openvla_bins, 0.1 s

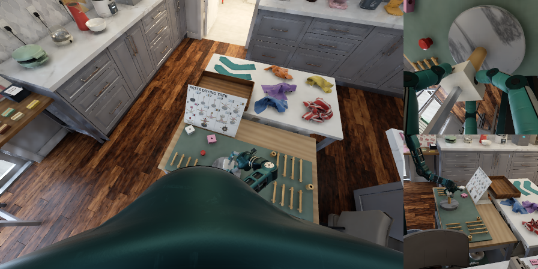R 177 181 853, -43 37 82, 26 92 -28, 49, tips 0 -40 152, 15 9 151, -35 20 152. Base. Head -2 60. Camera 984, 0 -50 -86

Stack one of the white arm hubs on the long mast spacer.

128 129 129 128 128 128 59 128 128 128 128 128 128 128 128 128 128 128 128 128 128
